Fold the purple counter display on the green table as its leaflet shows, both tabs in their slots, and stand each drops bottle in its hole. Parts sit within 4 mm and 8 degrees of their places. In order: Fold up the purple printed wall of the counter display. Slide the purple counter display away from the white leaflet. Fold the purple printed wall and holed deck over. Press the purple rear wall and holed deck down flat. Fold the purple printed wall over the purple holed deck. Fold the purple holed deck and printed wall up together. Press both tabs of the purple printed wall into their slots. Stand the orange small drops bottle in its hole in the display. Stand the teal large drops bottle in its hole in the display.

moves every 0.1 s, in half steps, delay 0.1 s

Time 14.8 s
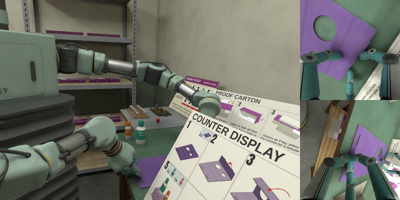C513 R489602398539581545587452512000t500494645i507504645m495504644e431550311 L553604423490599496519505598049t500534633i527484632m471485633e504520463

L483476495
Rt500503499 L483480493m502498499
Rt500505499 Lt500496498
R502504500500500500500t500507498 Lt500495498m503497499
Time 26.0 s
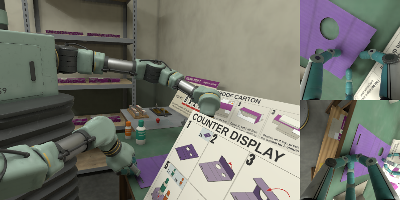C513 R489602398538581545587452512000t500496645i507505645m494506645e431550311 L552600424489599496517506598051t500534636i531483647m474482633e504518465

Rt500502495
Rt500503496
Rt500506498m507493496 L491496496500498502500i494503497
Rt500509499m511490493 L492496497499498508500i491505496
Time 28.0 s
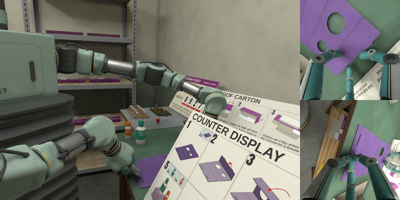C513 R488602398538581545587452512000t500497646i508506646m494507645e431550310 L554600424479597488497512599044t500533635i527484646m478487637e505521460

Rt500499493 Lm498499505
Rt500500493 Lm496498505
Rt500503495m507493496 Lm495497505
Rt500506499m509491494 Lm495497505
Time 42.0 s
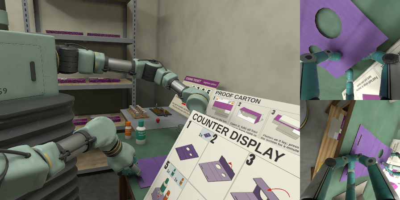C513 R489602398539581545587452512000t500496645i508505646m495507645e431550311 L554602421512599492508507599049t500534634i528485631m473484633e501517473

L488498498528510491500
L484492497521514496500t500497498
L480484496511516504500t500496498i502500504
L478480496504516513500t500496497i503500504
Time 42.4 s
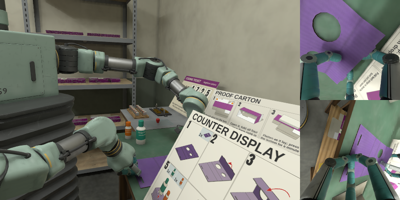C513 R489602398539581545587452512000t500496645i508505646m495507645e431550311 L552601421516599503516494599048t500534633i525484631m472485633e503515470

L481482494i503500504
L487490496501506508500t500496498i503500502m501499499
Lt500497499m502499499
hold
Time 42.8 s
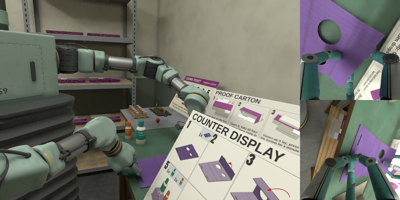C513 R489602398538581545587452512000t500496645i508505646m495507645e431550311 L551599421511599503521495598049t500532632i528484634m471485633e503514470

Lm503499499
L492500497502500498500t500497500i501500500
L492502499506500487500
L490506498509500475500t500498501m503498500
L486506497510500467500i501500500m504498500e499494504
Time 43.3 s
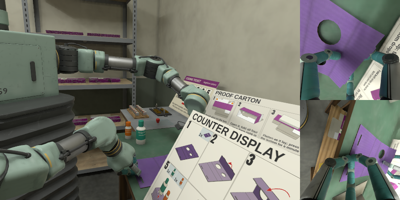C513 R489602398538581545587452512000t500496645i508505646m495507645e431550311 L551599421512599504521493598049t500532632i529484634m471485632e503514470

L483504495510500465500t500498501
L477500492510500467500i500500499m505498499
L473500491509500471500t500498501
L469498490508500481500
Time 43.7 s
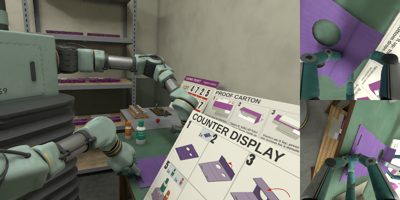C513 R489602398538581545587452512000t500496645i508505646m495507645e431550311 L550600420534594510518483597049t500532634i528484633m471484633e503512471

L469496490504500489500m505499498
L470494488500500502500i499500500
L469496490497500514500
L469500490493500525500
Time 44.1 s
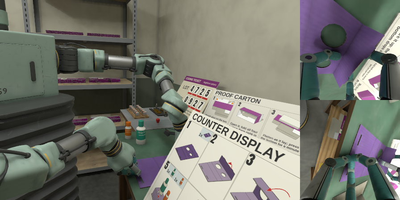C513 R489602398538581545587452512000t500496645i508505646m495507645e431550311 L546599419538592512517480597048t500531635i528484632m472484632e503512471

L469502490490500533500
L469504490489500537500
L471506493489500539500
L475510493489502539500
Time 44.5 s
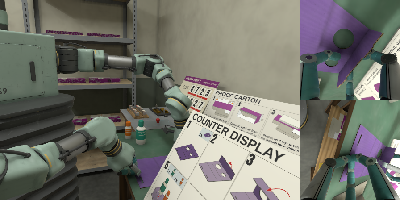C513 R489602398538581545587452512000t500496645i508505646m495507645e431550311 L542599418524597508519488597047t500531635i527484632m473484632e502512472

L477514494487502536500m503499500
L479516494488500532500
L481516494491500527500t500499500m501500501
L485516495494500521500t500499500m498501501
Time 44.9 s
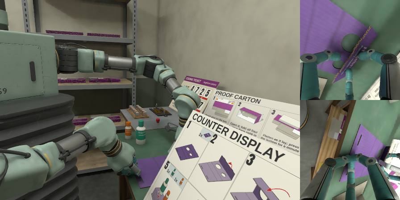C513 R489602398538581545587452512000t500496645i508505646m495507645e431550311 L538601417503600501521498598046t500531634i527484632m476483632e503514471

L489514496495500517500m497501501
L490510498t500500501
Lm498500500
L496494499497500504500
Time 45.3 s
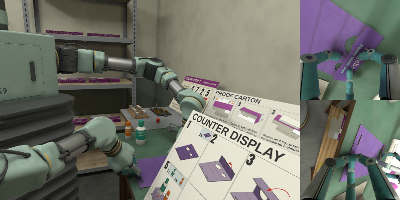C513 R489602398538581545587452512000t500496645i508505646m495507645e431550311 L537603416493600498521503598046t500531634i527484632m474484633e503516470

L502484502497500506500
L509476504
L513476504497500506500t500501500
L519480506497500506500
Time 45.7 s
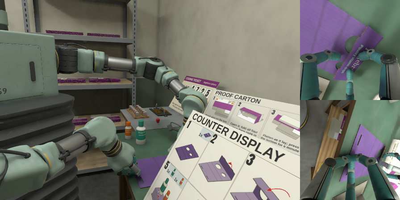C513 R489602398539581545587452512000t500496645i508505646m495507645e431550311 L537601416491600497521505598047t500531634i527484632m472484632e503515470

L521482506497500506500
L515488505t500502501
hold
L498496500500500502500
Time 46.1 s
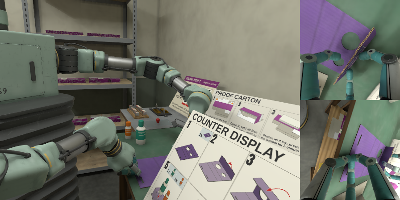C513 R489602398539581545587452512000t500496645i508505646m495507645e431550311 L541598417488599496521507598048t500532634i527484632m472484632e503514469

hold
hold
R496490501500502500500 L507486505500498502500t500501503i504498505m496498505
R495478503500506500500 L519476510t500507512i508495513m492495513
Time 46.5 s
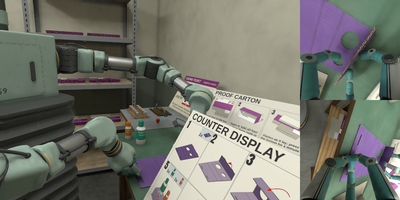C513 R489602398539581545587452512000t500496645i508505646m495507645e431550311 L541598417487599496521507598048t500533634i527484632m472484632e503514468

R507470507 L528474511500498502500t500520515i511494511m490494511
R523472510m504494496 L525484509t500514508i511494508m489494508
R536486513 L515496505t500507501
R540500513 L506504503500500498500i504498502m496498502
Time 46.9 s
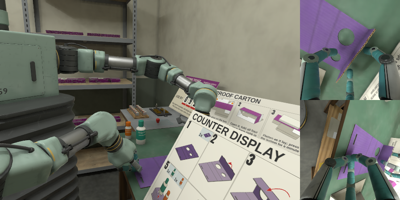C513 R491598399540581544587452510000t500496645i508505646m495507645e433548312 L545595419485599495520508598076t500549649i539477645m462478645e504513467

R529512509 L494510499501500494500t500499498
R513518504 L488514498503500492500t500500499
R502518502 L482518497504500491500
R496516499 L483518495504500491500
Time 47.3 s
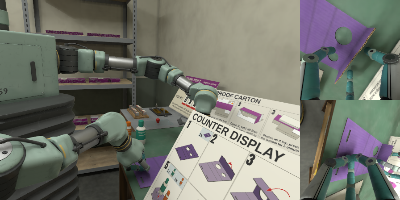C513 R497600401539581544587452510000t500496645i508505646m495507645e435548316 L546597419488599496520507598081t500548646i543475647m457476647e504514467

L483514495502500490500
L487510496501500492500
L492506499
hold
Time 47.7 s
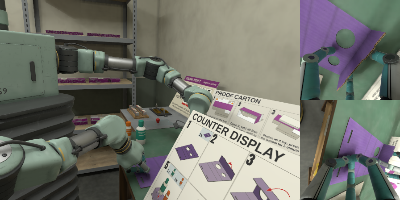C513 R497601401540580544587451510000t500497644i508506646m495508645e435549316 L543600418493600498520504598082t500548646i543475647m458476647e503515469

hold
hold
L490498498500500498500
L486498497501500496500
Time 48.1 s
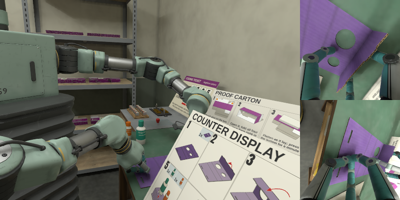C513 R497601401540580544587452510000t500498644i508506646m495508645e435549316 L543601418494600498520503598082t500548646i543475647m458476647e503515469

L482500497501500494500
L485498495503500494500
L487492496506500487500
L487486496508500479500e499480506
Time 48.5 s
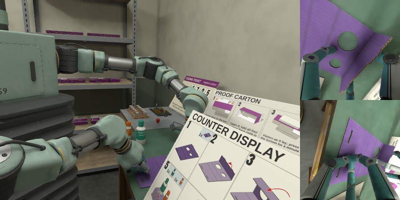C513 R497601401540580544587452510000t500498644i508506646m495508645e435549316 L541601418498600499521501598082t500549646i542476646m457476647e503514470

L484482497510500469500m501499500
L482480497513500464500
L481478494513498460500
L481476494513498462500
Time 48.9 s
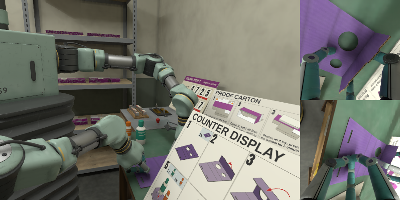C513 R497601401540580544587452510000t500498644i508506646m495508645e435549316 L540598418515599505520492598082t500550646i541476646m456476647e502511472

L483472493510498469500
L483470495m502499499
L485464495499500504500i502498500
L487458496493500525500i501499500m503498499
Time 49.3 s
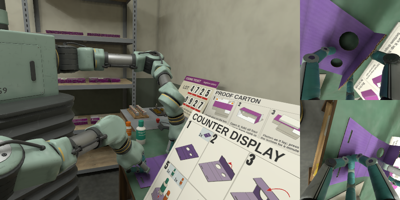C513 R497601401540580544587452510000t500498644i508506646m495508645e435549316 L538594417531595510517484597083t500550646i542476647m457476646e502508472

L485452495489500539500m503498500
L485448493486500544500t500498500
L481448492483500546500t500499500
L479448492483500548500
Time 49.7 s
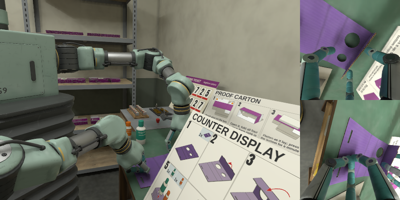C513 R497601401540580544587452510000t500498644i508506646m495508645e435549316 L535586416510599504520495598082t500549646i543475647m458475646e502505474

L475450491483500548500m501500500
L475452491485500546500m499501500
L472452489486500544500
L466454488487500540500t500501500m499501500
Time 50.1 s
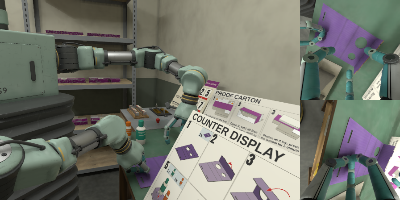C513 R497601401540580544587451510000t500498644i508506646m495508645e435549316 L531578414481598494519510598081t500548646i543475647m459475646e502503474

L458458486488500534500
L452464485491500527500
L446470484495500517500
L446478482
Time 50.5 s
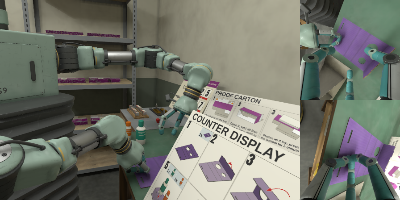C513 R497601401540580544587452510000t500498644i508506646m495508645e435549316 L523571412462592487516520597082t500549646i543475647m458475646e502503473

L456484486
L471492491
L494496499
L515502505
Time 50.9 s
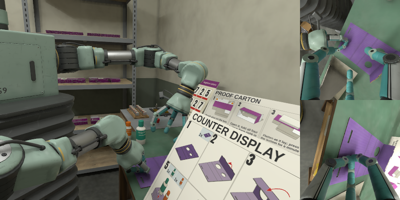C513 R497601401540580544587451510000t500498644i508506646m495508645e435549316 L516569410460591487516521597082t500549646i543475647m458475646e501502475

L540508513
L561512521500500498500
L577512526
L582512527501502494500
